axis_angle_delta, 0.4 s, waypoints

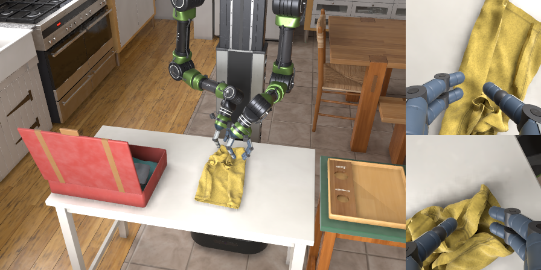R 289 -13 59, 0 1 -100, -87 50 0, 41, tips 0 -29 145, 12 28 147, -12 28 147. L 472 94 132, 17 1 -98, 33 -94 5, 24, tips 0 21 146, 12 -20 147, -12 -20 146. Base. Camera 1933 310 1232, -80 -20 -56, -24 97 -1

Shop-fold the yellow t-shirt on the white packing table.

right position: 0.0 0.3 -3.1; rotation: 0.00 0.01 -1.00 5.0; thumb: 0.0 0.0 0.0; index: 0.0 0.0 0.0; middle: 0.0 0.0 0.0
left position: 0.0 0.0 0.0; gripper: 2.4; thumb: 0.0 0.0 0.0; index: 0.0 0.0 0.0; middle: 0.0 0.0 0.1
base: 0.0 0.0 0.0
